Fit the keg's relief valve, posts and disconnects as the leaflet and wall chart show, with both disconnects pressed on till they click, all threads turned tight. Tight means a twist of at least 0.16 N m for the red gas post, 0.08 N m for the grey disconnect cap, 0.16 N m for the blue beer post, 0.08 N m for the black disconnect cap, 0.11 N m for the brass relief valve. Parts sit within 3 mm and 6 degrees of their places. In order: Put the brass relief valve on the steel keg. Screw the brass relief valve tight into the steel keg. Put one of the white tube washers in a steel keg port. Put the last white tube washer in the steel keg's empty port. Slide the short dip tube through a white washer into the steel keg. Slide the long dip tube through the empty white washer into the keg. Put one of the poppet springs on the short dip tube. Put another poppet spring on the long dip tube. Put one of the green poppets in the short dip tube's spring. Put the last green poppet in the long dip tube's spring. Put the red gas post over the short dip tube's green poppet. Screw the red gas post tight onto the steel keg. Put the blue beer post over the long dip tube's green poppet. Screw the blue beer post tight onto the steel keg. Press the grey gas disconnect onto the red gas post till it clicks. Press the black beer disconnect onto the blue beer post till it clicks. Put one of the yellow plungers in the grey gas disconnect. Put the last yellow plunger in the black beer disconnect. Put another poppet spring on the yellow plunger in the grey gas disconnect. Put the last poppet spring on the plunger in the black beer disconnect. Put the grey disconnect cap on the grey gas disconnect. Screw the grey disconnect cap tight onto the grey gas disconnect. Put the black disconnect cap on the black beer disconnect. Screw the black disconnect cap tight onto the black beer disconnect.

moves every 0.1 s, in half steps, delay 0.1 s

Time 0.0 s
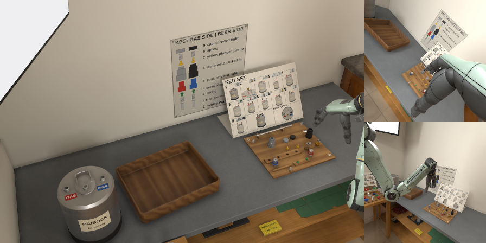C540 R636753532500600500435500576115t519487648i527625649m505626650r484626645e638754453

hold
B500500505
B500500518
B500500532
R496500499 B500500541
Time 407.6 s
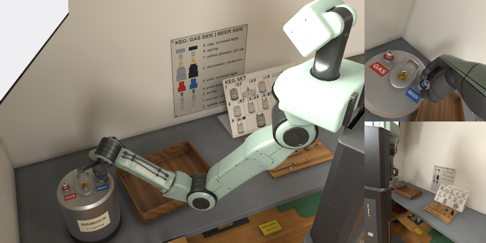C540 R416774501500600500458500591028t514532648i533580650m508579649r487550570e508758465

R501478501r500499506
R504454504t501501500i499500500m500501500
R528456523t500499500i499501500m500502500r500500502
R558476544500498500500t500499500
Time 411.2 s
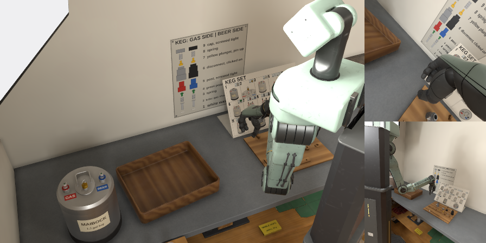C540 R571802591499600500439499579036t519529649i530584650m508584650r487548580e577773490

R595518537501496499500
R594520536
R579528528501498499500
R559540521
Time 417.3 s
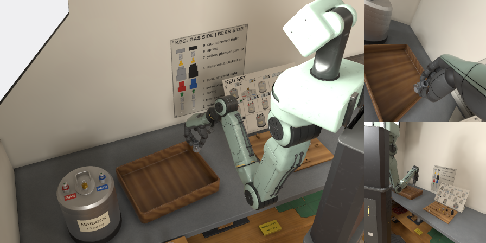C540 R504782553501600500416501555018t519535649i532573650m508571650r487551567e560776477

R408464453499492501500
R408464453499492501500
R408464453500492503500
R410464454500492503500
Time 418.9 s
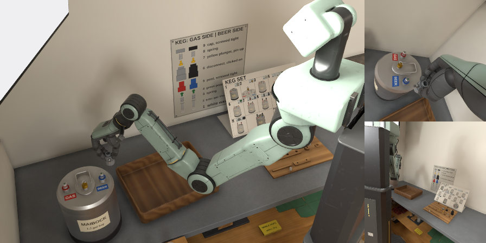C540 R418754508501600500405501531018t519535649i531574650m508571650r487551567e506752480

R407486451500492503500
R405486453500492503500
R405486453500492503500
R414488455500494503500
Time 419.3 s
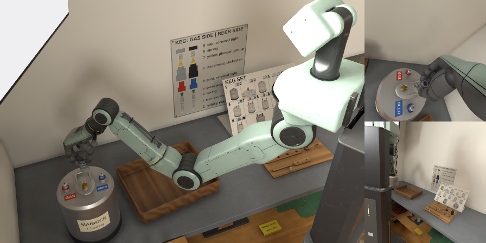C540 R397751497501600500403501525018t519535649i531574650m508571650r487551567e493741475

R429494463500494503500
R459508480
R487520496
R500518503
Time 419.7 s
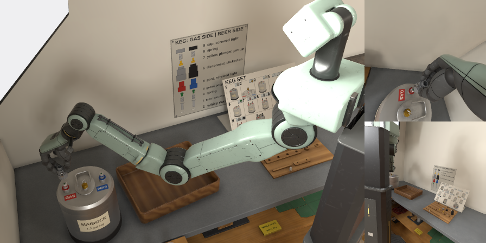C540 R384751490501600500402501522018t519535649i531574650m508571650r487551567e487734473

hold
hold
hold
hold
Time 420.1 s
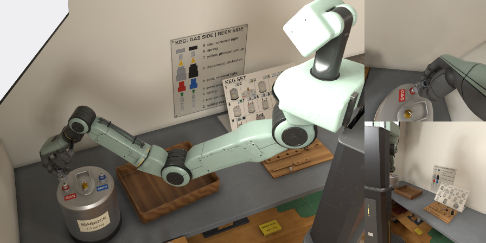C540 R384753490500600500402500522018t519535649i531574650m508571650r487551567e488736473

hold
hold
R499514501
R497528500500502500500
R497530500
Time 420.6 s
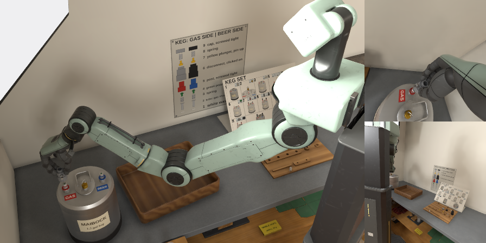C540 R384754490500600500402500522018t519535649i531574650m508571650r487551567e489736473

R499524499500502500500
R500516500
R500510500
R501508501
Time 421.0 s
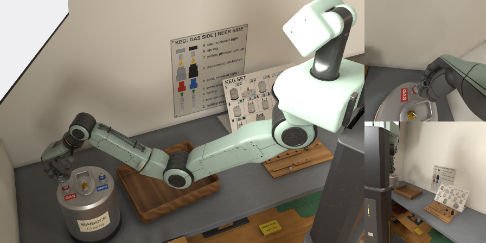C540 R383760490500600500403500523018t519535649i531574650m508571650r487551567e490738472

R501508501
hold
R500502500
hold
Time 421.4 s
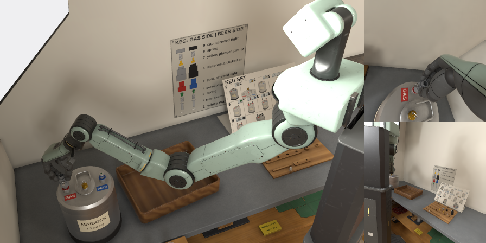C540 R383761490500600500403500523018t519535649i531574650m508571650r487551567e491739472

hold
hold
R500512500
R500522500
R501522499
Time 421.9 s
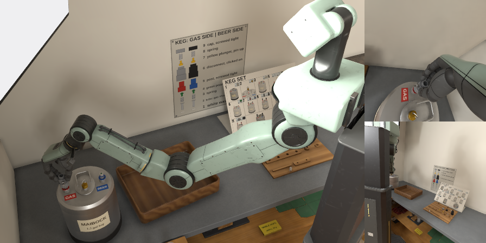C540 R383762490500600500403500523018t519535649i531574650m508571650r487551567e491739472

R500516500
R500520500t504520494i498486495m500493497
R500524500
R500524500
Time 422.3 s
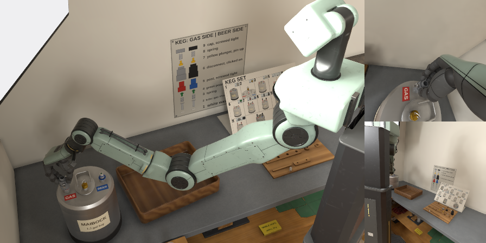C540 R383765490499600500403499523018t519535649i531573650m508571650r487551567e492740472

hold
hold
R500520497
R499512499
R499504499
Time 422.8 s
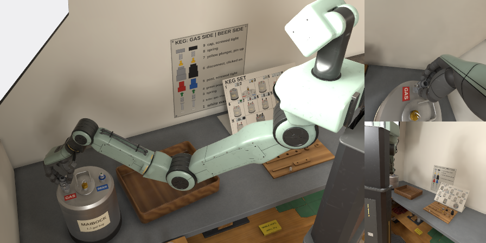C540 R383765490499600500403499523018t519534649i531572650m509570649r487551567e492740472

R499498499
R500492497
R501492499
hold
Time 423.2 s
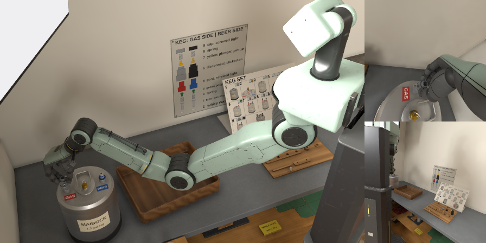C540 R383765490500600500403500523018t519534649i531573650m509571650r487551567e491740472

hold
Rt502511498i498493498m500497499
R499496499t500499500i500499500m500499500
Ri500501500m500501500
hold
Rt500501500i500501500m500501500
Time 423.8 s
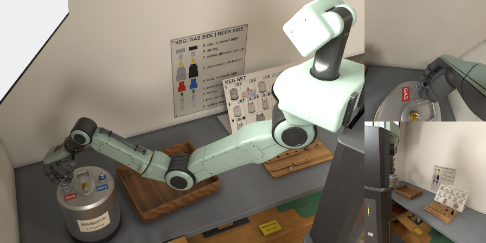C540 R383764490500600500403500523022t519532649i532573650m509571650r487551567e491740472

Rt501500500i500501500m500501500
Rt501496500i500505500m500506500r500500501
Rt501493499i500509500m500513499r500498506
Rm500511499r500499506
Rt500499500i499505500m500505500r500499507
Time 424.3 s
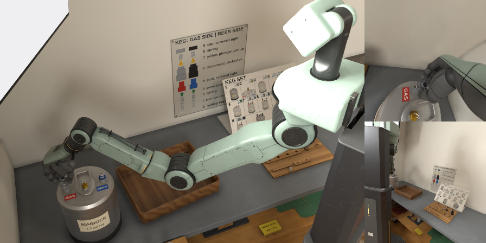C540 R383764490500600500403500523036t520526649i531581650m509582650r487550571e491740472

R503496500t500502500r500499506
R504474501t500503500r500499505
R513452506500502500500r500499503
R542450522500508500500
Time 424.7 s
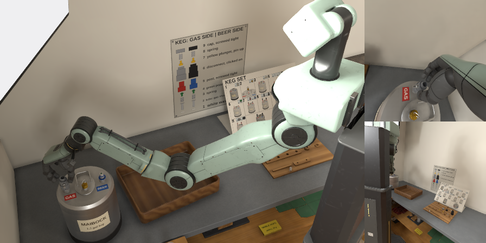C540 R383762490500600500403500523038t520527648i531584650m509584650r487549578e491739472

R576462536500514500500t500501500r500500501
R591474542501516499500
R596482546500518497500
R595488547500518497500
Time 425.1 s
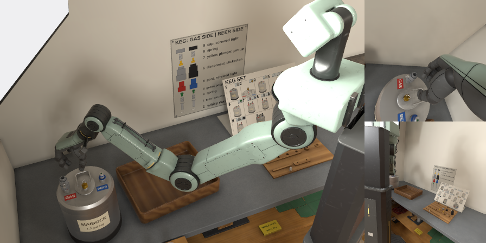C540 R398753497499600500405499532036t520528648i531584650m509584650r487549580e496745474

R595492547500518497500
R594496545500518497500
R596502546500518497500
R597508547498518496500
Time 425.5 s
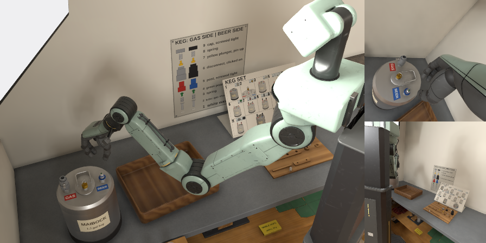C540 R421750508499600500411498547036t520529648i531584650m509584650r487549580e509756478

R596512546498518496500
R596516546500518497500
R594520545500518497500
R594522545500518497500
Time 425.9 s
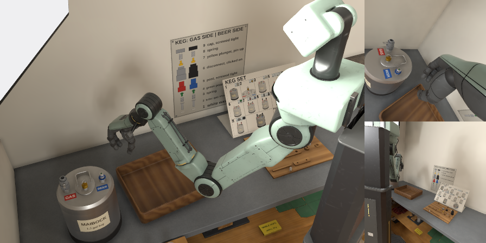C540 R443753518499600500419499558036t520529648i531584650m509584650r487549580e521763481

R594524545500518497500
R594526545500518497500
R593526546500518497500
R593526546501518499500
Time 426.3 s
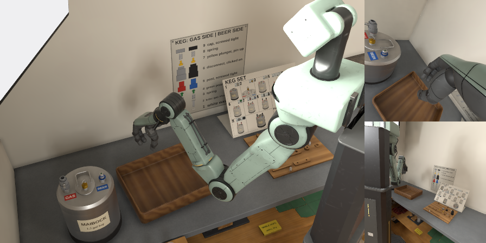C540 R461758527499600500427500568036t520529648i531584650m509584650r487549580e531768481

R594526545501518499500
R594526545500518497500
R593526546500518497500
R593526546501518499500
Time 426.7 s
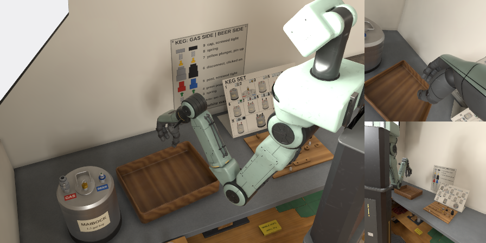C540 R482763537499600500437500577036t520529648i531584650m509584650r487549580e544773480

R593524543501518499500
R593524543500518497500
R593524543501518499500
R592524545501518499500
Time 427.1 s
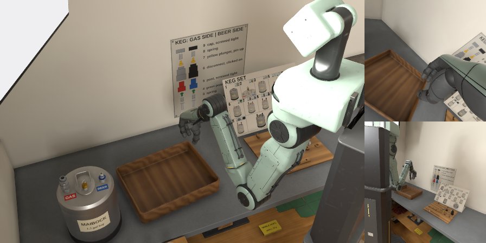C540 R505769548500600500449500586036t520529648i531584650m509584650r487549580e558776476

R593526546501520499500
R593526546501518499500
R593526543500518497500
R593524543501518499500
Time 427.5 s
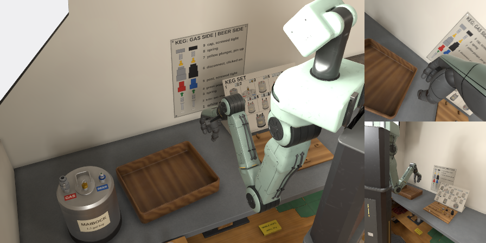C540 R526775558499600500462500592036t520529648i531584650m509584650r487549580e564777474

R592524545501518499500
R592526545500518497500
R593524546501518499500
R594524545501518499500
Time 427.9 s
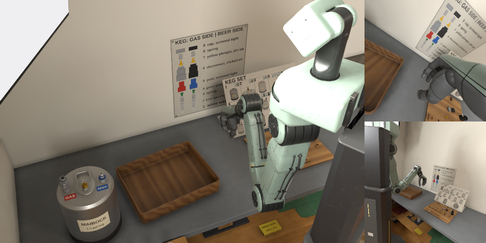C540 R547781568499600499475501597036t520529648i531584650m509584650r487549580e568777474

R593524543501518499500
R592524545501518499500
R593524546501518499500
R593524546501520499500
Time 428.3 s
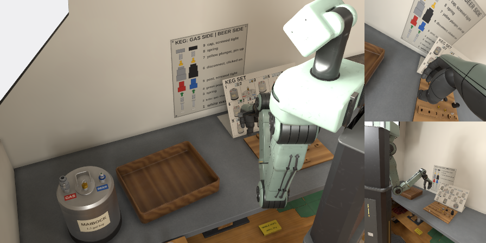C540 R565785576499600499486500599036t520529648i531584650m509584650r487549580e571777477

R592524545501520496500
R593524546501518496500
R592524545501518499500
R593524546501518499500
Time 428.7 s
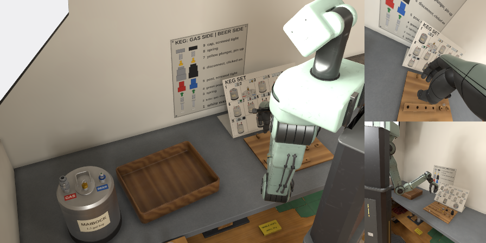C540 R586791586500600499501501600036t520529648i531584650m509584650r487549580e576775483

R593524546501518499500
R593524546501518499500
R593524546503518497500
R592522545503518497500
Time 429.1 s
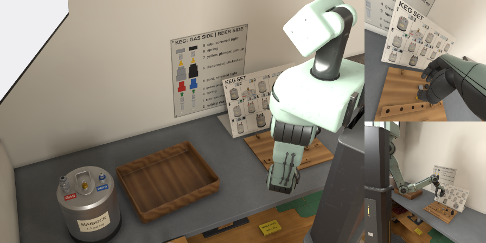C540 R610797598499600499516501599036t520529648i531584650m509584650r487549580e584771493

R592522545501518499500
R592522548501518499500
R592524548503518497500
R593524546503518497500
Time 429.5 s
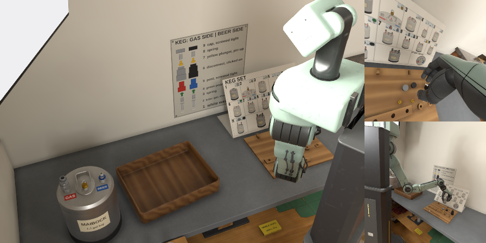C540 R631803608499600499530501596036t520529648i531584650m509584650r487549580e593764503

R589524545501518499500
R573532536501514499500
R551542527503510497500
R525540514503506497500
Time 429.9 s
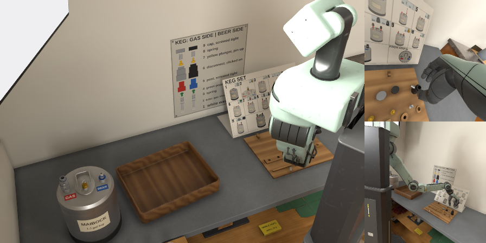C540 R647808615499600499540502592036t520529648i531584650m509584650r487549580e600757511

R506528505
R497514500
R496504502
hold
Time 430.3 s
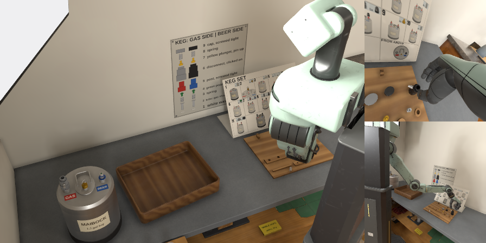C540 R651815617500600500542501591036t520529648i531584650m509584650r487549580e601756512

hold
R500500500
hold
hold
R500518500
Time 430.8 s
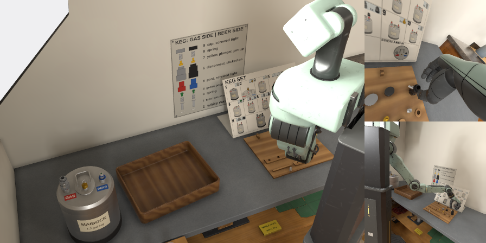C540 R651815617500600500542500591036t520529648i531584650m509584650r487549580e601756512

R500538500
R500544500
R500540500
R499530499
